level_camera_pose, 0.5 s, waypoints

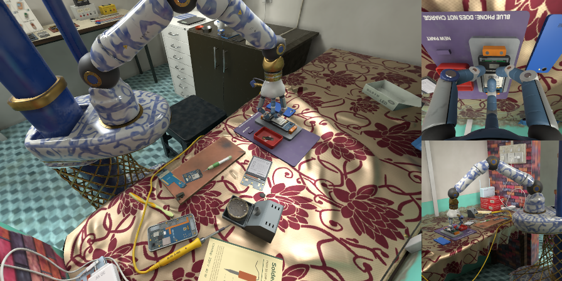R 218 487 616, 12 99 -13, 97 -8 23, 20, tips 0 -21 144, 14 9 143, -14 8 143. Base. Camera 541, -5 71 70, 100 6 0
R554622404512599487597492523020t500500500i500500500m500500500 B500500500

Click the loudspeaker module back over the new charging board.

R555625404513598487597490522040t500493504i512506505m491505503
